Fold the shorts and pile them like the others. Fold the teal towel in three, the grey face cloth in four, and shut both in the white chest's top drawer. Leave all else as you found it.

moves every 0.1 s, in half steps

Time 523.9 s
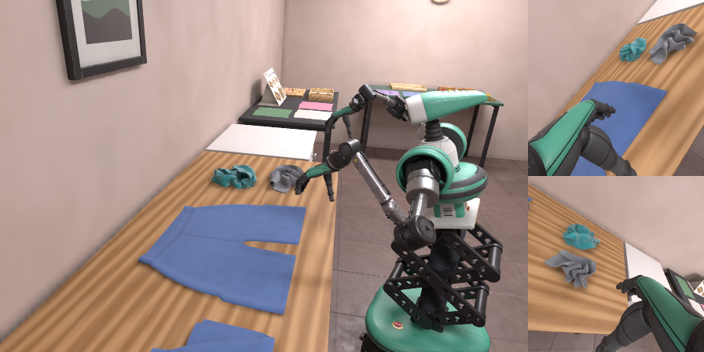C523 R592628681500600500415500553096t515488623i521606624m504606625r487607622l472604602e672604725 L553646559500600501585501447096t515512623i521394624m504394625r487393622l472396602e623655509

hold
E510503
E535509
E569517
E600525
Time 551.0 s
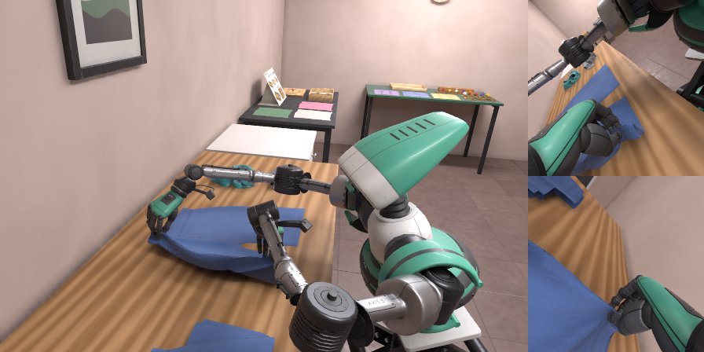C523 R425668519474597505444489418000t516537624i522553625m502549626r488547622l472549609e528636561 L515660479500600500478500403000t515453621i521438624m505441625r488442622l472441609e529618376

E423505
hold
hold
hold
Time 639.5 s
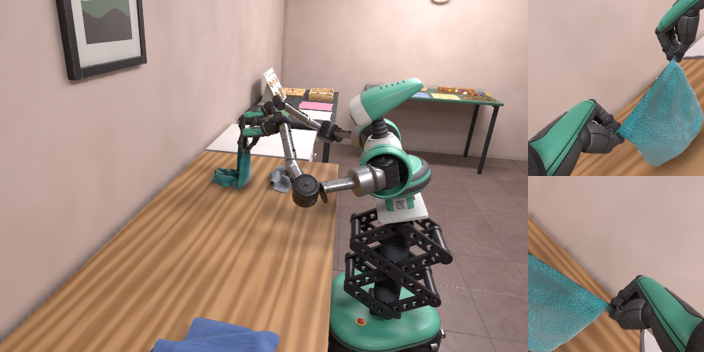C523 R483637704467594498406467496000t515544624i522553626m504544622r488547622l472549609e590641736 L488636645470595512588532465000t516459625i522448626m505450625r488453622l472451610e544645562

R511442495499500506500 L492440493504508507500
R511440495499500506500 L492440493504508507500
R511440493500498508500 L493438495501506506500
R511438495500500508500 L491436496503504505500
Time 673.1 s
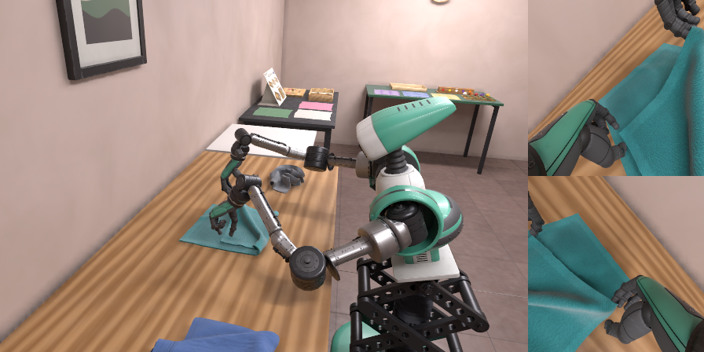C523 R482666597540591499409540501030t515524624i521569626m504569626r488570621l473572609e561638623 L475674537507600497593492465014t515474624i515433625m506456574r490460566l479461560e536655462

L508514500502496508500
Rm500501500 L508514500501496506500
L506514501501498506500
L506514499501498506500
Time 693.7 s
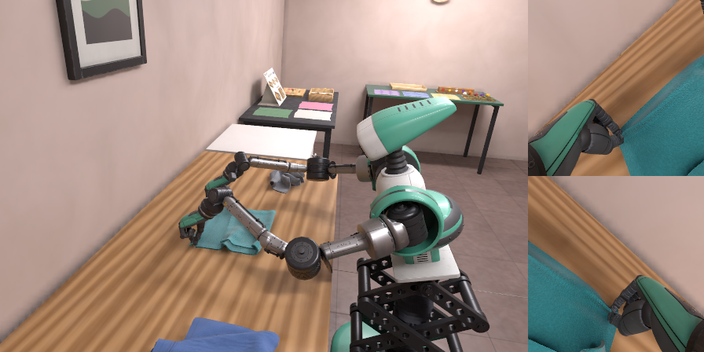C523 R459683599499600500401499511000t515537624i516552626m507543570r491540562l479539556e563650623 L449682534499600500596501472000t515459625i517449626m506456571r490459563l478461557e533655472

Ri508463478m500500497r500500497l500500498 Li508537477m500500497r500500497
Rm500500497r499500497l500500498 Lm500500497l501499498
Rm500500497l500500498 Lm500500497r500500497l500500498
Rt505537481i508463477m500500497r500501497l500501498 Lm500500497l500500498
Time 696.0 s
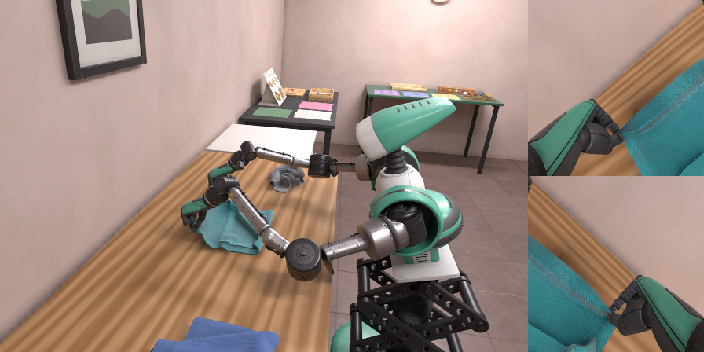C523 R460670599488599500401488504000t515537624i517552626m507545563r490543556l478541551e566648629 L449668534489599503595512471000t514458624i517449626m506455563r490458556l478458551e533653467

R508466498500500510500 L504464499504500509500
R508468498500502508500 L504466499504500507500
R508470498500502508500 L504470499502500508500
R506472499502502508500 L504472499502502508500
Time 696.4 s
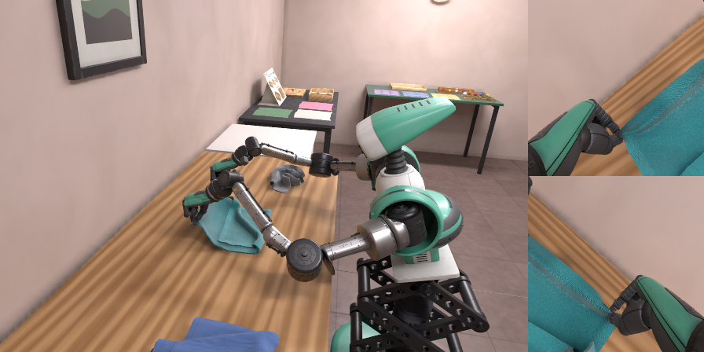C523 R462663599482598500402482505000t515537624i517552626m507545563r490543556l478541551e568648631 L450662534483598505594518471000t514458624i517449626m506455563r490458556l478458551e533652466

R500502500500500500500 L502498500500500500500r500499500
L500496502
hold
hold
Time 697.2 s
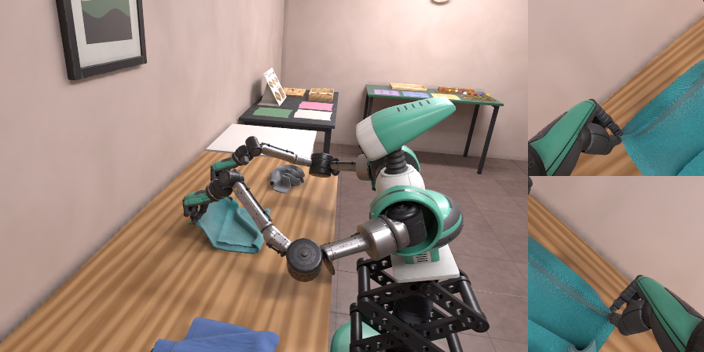C523 R461663599482598500402482505000t515537624i517552626m507545563r490543556l478541551e568648631 L450662534483598506594518471000t510456623i517450625m506455563r490457556l478458551e533652466

Lt509464480
hold
hold
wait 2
Lt513468483
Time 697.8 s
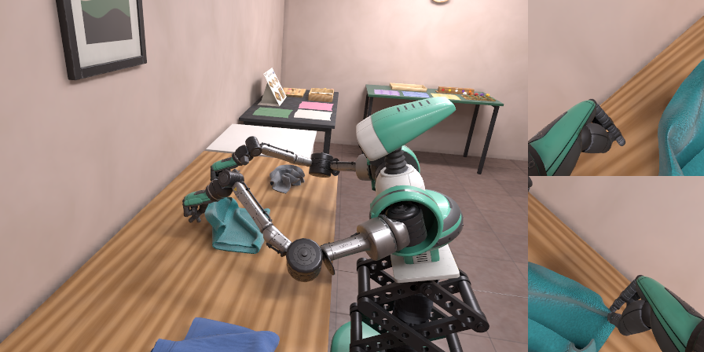C523 R461663599482598501402482505000t515537624i517552626m507545563r490543556l478541551e568648631 L450662534483598505594518471000t508444618i520469617m506454562r490457556l478458551e533652466

Lt511477488i504516488
hold
Lt507512506i496481509
Lm500503505r500502504l501501503
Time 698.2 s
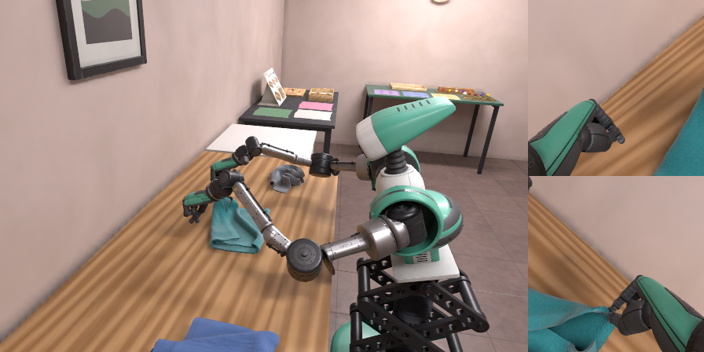C523 R461663599482598500402482505000t515537624i517552626m507545563r490543556l478541551e568648631 L450662534483598505594518471000t507449621i519460622m506454563r490457556l478459551e533652466

Lt508510504m500503507r500502506l501502505
Lm500502508r500502507l501502506
Lm500501507r500501505l500501504
Lt507506503i499491503l500500503
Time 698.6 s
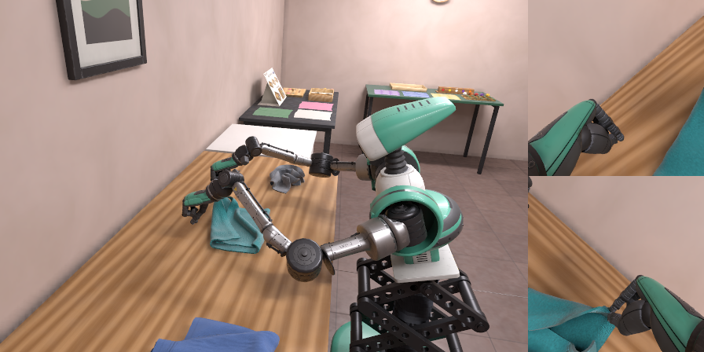C523 R461663599482598500402482505000t515537624i517552626m507545563r490543556l478541551e568648631 L450662534483598505594518471000t507451621i518458622m506457572r490460564l479461558e533652466

Lm500500503r500500502
Li500491503
hold
Lt506505502
hold
Li500492503
Lt505505502
hold
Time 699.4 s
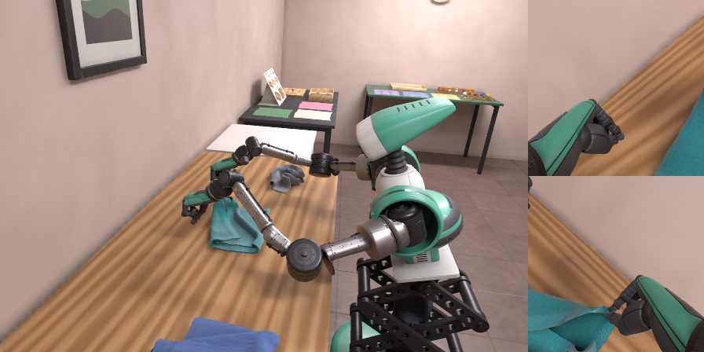C523 R461663599482598500402482505000t515537624i517552626m507545563r490543556l478541551e568648631 L450662534483598505594518471000t508453622i519456623m506457574r490460565l479461559e533652466

hold
R503484497501492504500 L505486503501508504500t504505502i500493503
R505468495502486508500 L508472507502516508500i501493503
R507458494502486510500 L510460506502516510500
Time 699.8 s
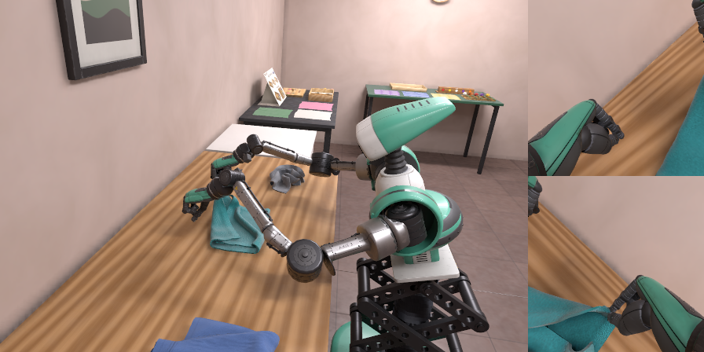C523 R462659598478598500402478499000t515537624i517552626m507545563r490543556l478541551e568648632 L450658535480598507591521465000t508453622i520455624m506457574r490460565l479461559e534652465

R507458496500492508500 L509458504504510507500
R508458500499496506500 L507458503504504507500t503500500i501498501m500500499r500500499l500500499
R509456502499500506500 L504456501504502507500m500500497r500500497l500500498
R511452502500502508500 L506454501502500508500l501500497
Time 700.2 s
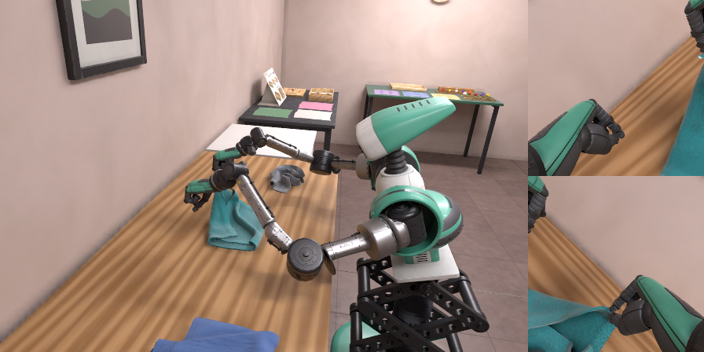C523 R463651598474596499404474497000t515537624i517552626m507545563r490543556l478541551e569646634 L452650536475596510589527463000t509452622i521454624m506457572r490460564l478461558e533650464

R511450502500502508500 L508450500503500505500t502505502i500495502m500500498l501500498
R511448504500500508500 L509450502504502507500i500494502m500500501r500500501l501500501
R511448502500500508500 L504448501504502507500m500500502r500500502l500500502
R508448500500502508500 L504448499502502508500r500500502l500500502
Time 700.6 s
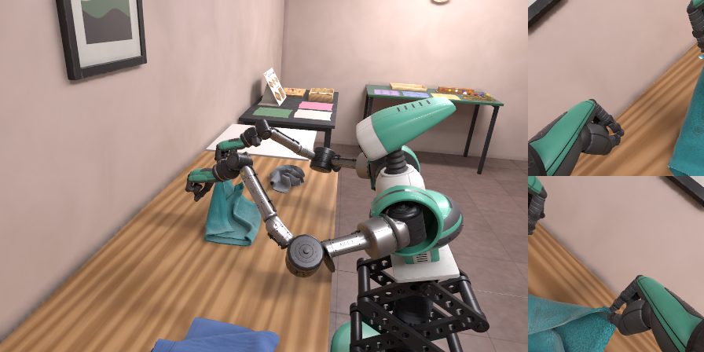C523 R465641598468595499405468498000t515537624i517552626m507545563r490543556l478541551e569644635 L453640536470595512587532463000t510456623i521449626m506457572r490460564l479461558e533647464

R508448498500502508500e501478506 L504446499504500507500t502498499i500502499
R506446499500500508500 L504446501504500507500t503485493i501518492m500500499r500500499l500500499
R506446501500500508500 L504446499504500507500t505471485i506529484m500500497r500500497l500500497
R506444501500500508500 L504444499502502508500t505479490i507521489l501499497
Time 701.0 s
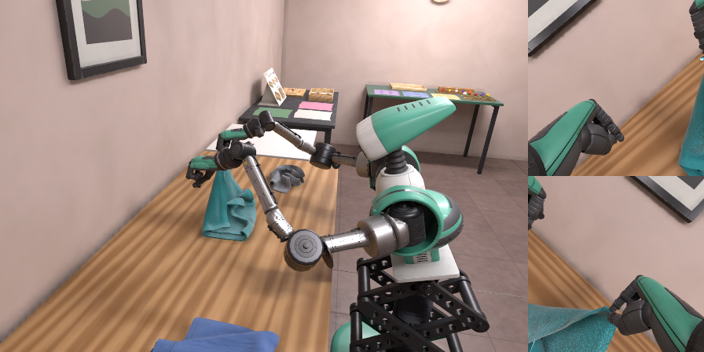C523 R466630598463593499407463499000t515537624i517552626m507545563r490543556l478541551e569639636 L453629536466593515585537463000t508447619i519464619m506456571r490460563l478461556e532643465

R506444499500502508500 L502444500503502505500t505493497i504503499m500500497r500500497
R506442499500502508500 L502442500503500505500t503505503i502489506m500500497r500500497l501499498e495470503
R506442499501502506500 L502442500504500507500t503507504i502488506l500500498
R506440499502500508500 L504442499504500507500t502509504i500489504m500500497r500499498l500500498
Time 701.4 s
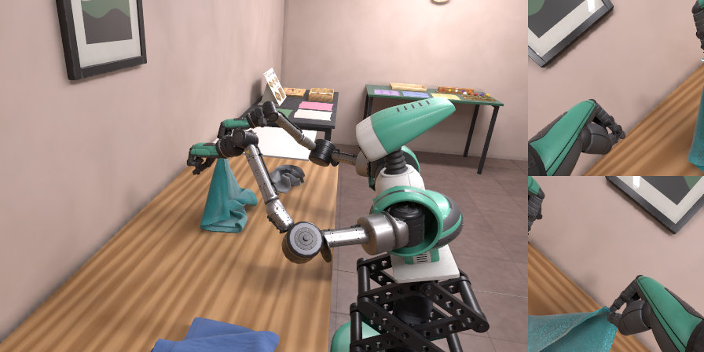C523 R466620598459591500409459500000t515537624i517552626m507545563r490543556l478541551e568635635 L453619536462591516584541464000t509450621i522456623m506456569r490460560l479460554e531638465

R505440497500500508500 L504440499504502507500t501508503i499492503m500501500r500499501l500500501
R504442499500500508500 L502440500502502508500m500501503r500500504l500501503
R504440501500500508500 L502442500502500508500m500501505r500500505l500501504
R504442501500502508500 L502442500504500507500t502502501i500498501m500500504l500501504
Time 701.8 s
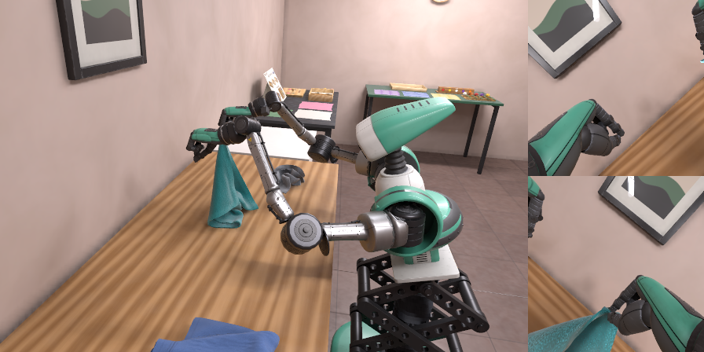C523 R467606598453588500412453500000t515537624i517552626m507545563r490543556l478541551e567630633 L454606536457588519581547464000t510457623i521450626m506457571r490459564l478461557e530633467

R504442499500502508500e499470494 L502442500504500507500t503489496i502510496l501500502
R502442498500500510500 L502440500504500509500t504472486i505528485m500499498r500500498l501499499
R502440500500500510500 L502440500504500509500t506466480i505532479m500500497r500500497l501500497
R502444500500500510500 L500444500504500511500t505477487i506521486m500500497l501500497
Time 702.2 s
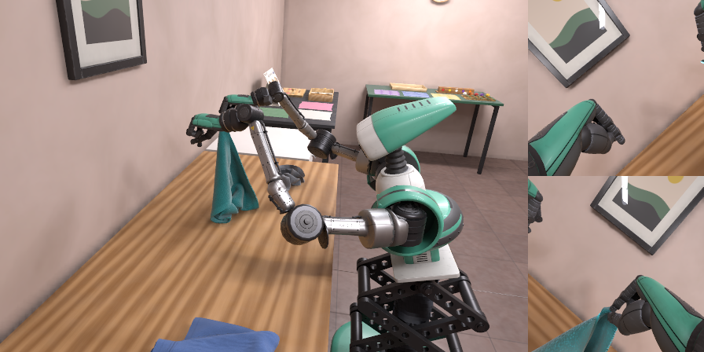C523 R467596598448585500415448500000t515538624i517552626m507545563r490543556l478541551e566625632 L454595536453586521578551465000t508445618i520465619m506455571r490459562l479460557e530627470

R500442500501500512500 L498442500504500511500t503504503i503492504m500500497r500500497l500500498
R498442500501500512500 L498444500504500511500t504498499i500498501m500500497r500500497l500500498
R498442502499500513500 L500444500504500509500t503504502i503491505l500500498
R498444500499500513500 L498446500506500509500t503509503i503489505m501500497r500499497l500499498
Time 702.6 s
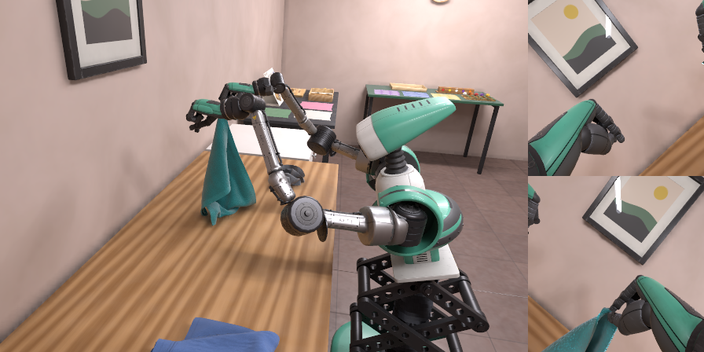C523 R466583598441581500419441500000t515538624i517552626m507545563r490543556l478541551e565620630 L453582536446581524574559467000t508447619i520460622m506454568r490459559l479460554e530622472

R498446500501500512500 L496446501506500511500t502508504i503489504m501500497
R496448501500500510500 L494448501504500511500t501508503i501492502m500502499r499499501l500499501
R494450501500500510500 L494450501504500509500t502505502m500502502r499500504l500501503
R494452501500500510500 L494450501504500509500t502504502i501493502m500502504r500501505l500501504
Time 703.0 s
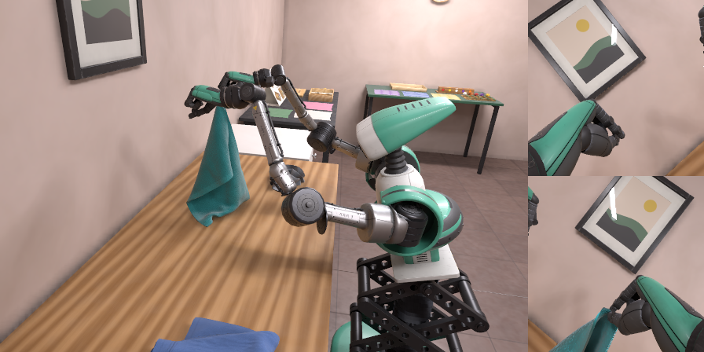C523 R465573598435576500424435500000t515538624i517551626m507545563r490543556l478541551e565616627 L451572537441576527570564469000t509455622i521455624m506456568r490459560l478460555e531617475

R494452501500500510500 L494452501504500509500m500500504r500501504
R494454501500500510500 L494454501504500511500m500500503l501500502
R494456501501500512500 L494458501504500511500t501503501i500493502m500500503r500500502
R488460503501500512500 L488462501504500511500t502503501r500500502l500500502
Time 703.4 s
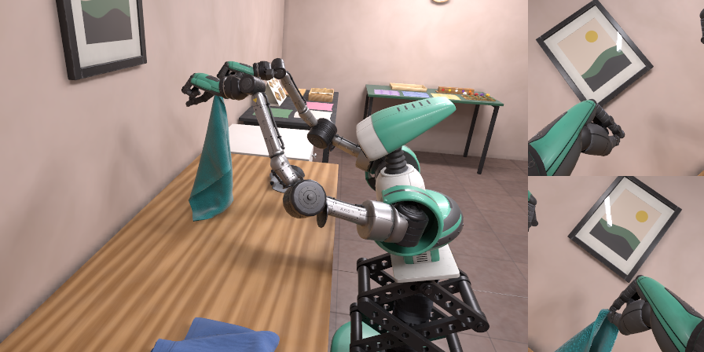C523 R463564599430571500429430500000t515538624i517551625m507545563r490543556l478541551e564611624 L450563537436571529565570471000t509456623i521454624m506457572r490459564l479460558e532613477

R484464503499500515500e500484492 L482464504504500511500m500500502
R480466504499500515500 L480466504505500513500
R481470506501502512500 L480468504505500513500
R486482503500502508500 L486482503504500507500t502501501i501495501
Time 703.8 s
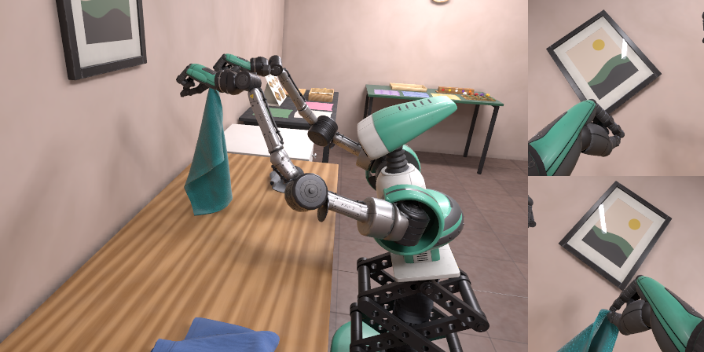C523 R459557600424565501435424500000t515538624i517550625m507545563r490543556l478541551e564608621 L445556538431565531559576473000t509457623i521453624m506457574r490459565l478460559e532610480

L494492501
Li500495501
Lt502502501i500494501r500500501
hold
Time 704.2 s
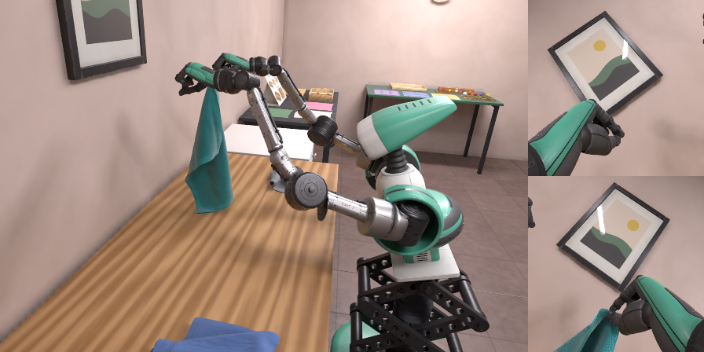C523 R459557600423564500436423500000t515538624i517550625m507545563r490543556l478541551e564608621 L445556538430565531559576473000t509457624i521453625m506457574r490459565l478460559e533609481

R502498500 Lm500500501
Li500495501
hold
hold
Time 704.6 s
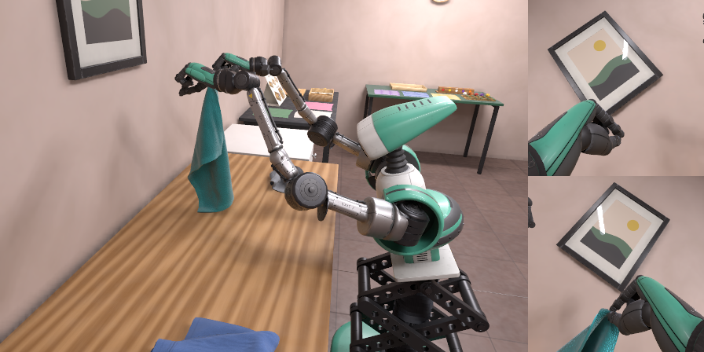C523 R459557600423564500436423500000t515538624i517550625m507545563r490543556l478541551e564608621 L445556538430565531559576473000t509458624i520452625m506457574r490459566l478460559e533609480

hold
hold
Lt502500500
hold
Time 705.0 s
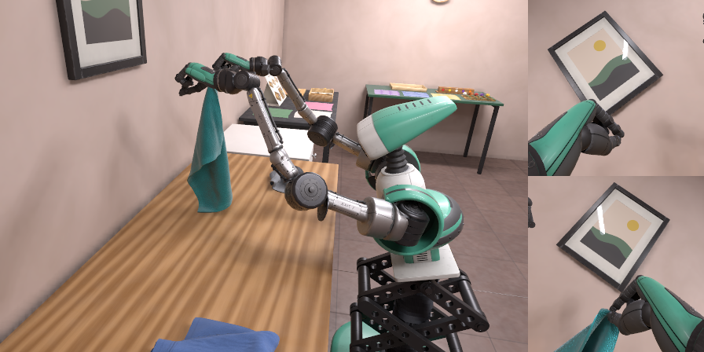C523 R459557600423564500436423500000t515538624i517550625m507545563r490543556l478541551e564608621 L445556538430565531559576473000t509458624i520452625m506457574r490459566l478460559e533609480

hold
hold
hold
Li500496501
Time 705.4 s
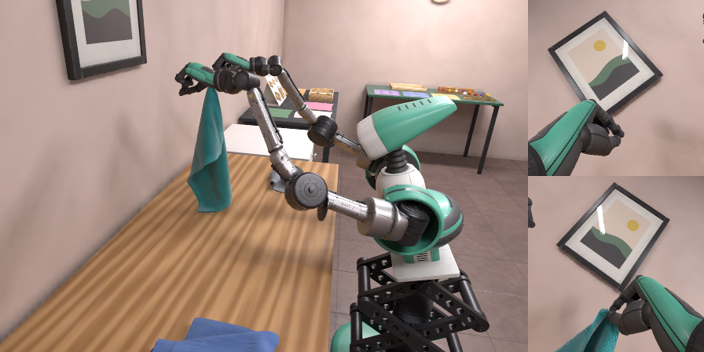C523 R459557600423564500436423500000t515538624i517550625m507545563r490543556l478541551e564608621 L445556538430565531559576473000t509458624i520452625m506457574r490459566l478460559e533609480

hold
hold
hold
hold
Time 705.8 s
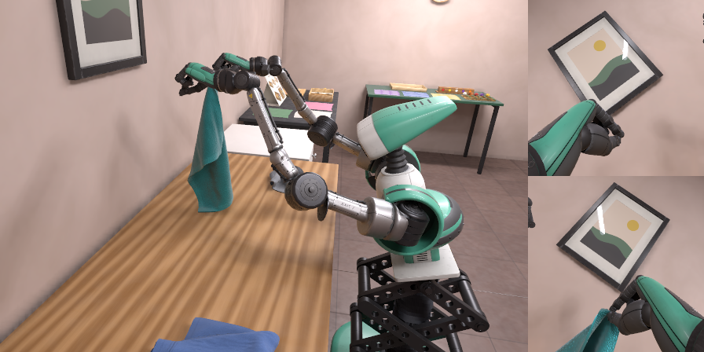C523 R459557600423564500436423500000t515538624i517550625m507545563r490543556l478541551e564608621 L445556538430565531559576473000t509458624i520453625m506457574r490459566l478460559e533609480

hold
hold
hold
hold
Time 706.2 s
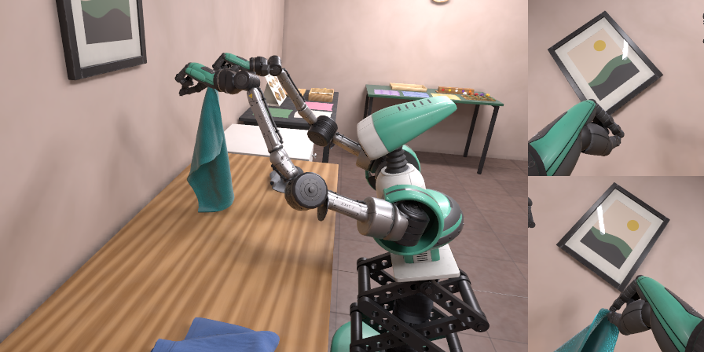C523 R459557600423564500436423500000t515538624i517550625m507545563r490543556l478541551e564608621 L445556538430565531559576473000t509458624i520453625m506457574r490459566l478460559e533609480

hold
hold
hold
hold
